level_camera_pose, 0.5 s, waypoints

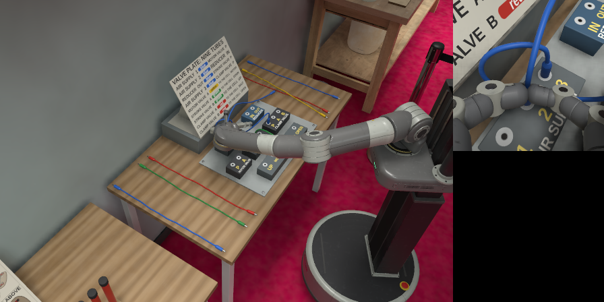R 8 1412 1420, 3 61 79, 100 1 -5, 0, tips 0 -12 158, 30 107 170, 0 8 161, -30 107 170. Base. Camera 2344, 0 74 67, 100 0 0
R502853605503561579600501495000t500500500i500500500m500500500r500500500 B500500500

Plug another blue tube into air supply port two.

R502857605504561579600500495000t500516491i500495502m500475483r500495503
